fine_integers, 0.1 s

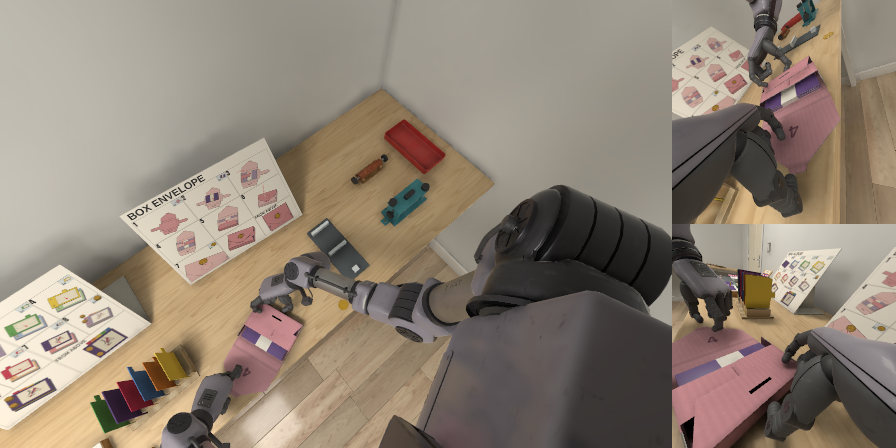R 408 -51 822, -8 46 -88, 88 45 15, 37, tips 15 11 115, 24 82 116, 5 43 74, -11 40 66, -27 38 59. L 392 177 809, 2 -5 -100, -30 95 -5, 31, tips 16 -14 110, 24 -78 111, 5 -43 75, -11 -40 66, -27 -38 59. Base. Camera 188 -50 1768, 18 -33 -93, -87 -49 0
40778,-5089,82151,-14048,-23924,-5274,3666,1546,1101,11473,2398,8222,11569,500,4313,7394,-1129,3990,6581,-2703,3752,5940,39205,17660,80950,-4712,30952,-761,3148,1553,-1431,10958,2374,-7819,11066,500,-4339,7450,-1130,-4002,6597,-2710,-3787,5949,0,0,0

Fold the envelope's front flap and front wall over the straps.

40566,-4876,81848,-14612,-23631,-5273,3781,1612,1143,11501,2394,8377,11733,500,4344,7333,-1146,3988,6590,-2718,3748,5923,38895,17781,80152,-4979,30883,-1190,3168,1527,-1437,10979,2402,-7821,11062,500,-4340,7461,-1134,-4011,6656,-2711,-3786,5958,5,18,0
